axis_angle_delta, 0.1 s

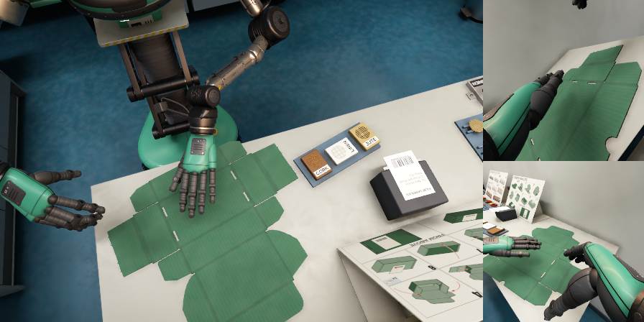R 577 -177 1009, -11 55 -83, 91 39 13, 96, tips 15 -12 123, 21 106 124, 4 106 125, -13 107 122, -28 104 102. L 576 40 881, 30 -12 -94, -87 36 -33, 30, tips 55 -104 74, 27 -144 97, 4 -153 102, -18 -145 97, -40 -121 88. Base. Camera 844 94 1565, -39 10 -92, 29 96 -2

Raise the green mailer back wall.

right position: 0.0 0.0 0.0; thumb: 0.0 0.0 0.0
left position: 0.0 -1.1 -4.3; rotation: -0.35 -0.94 0.00 4.7; gripper: 3.0; thumb: 0.0 0.0 0.0; index: 0.0 0.0 -0.1; middle: 0.1 0.0 0.0; ring: 0.0 0.0 0.1; little: -0.1 -0.2 -0.2
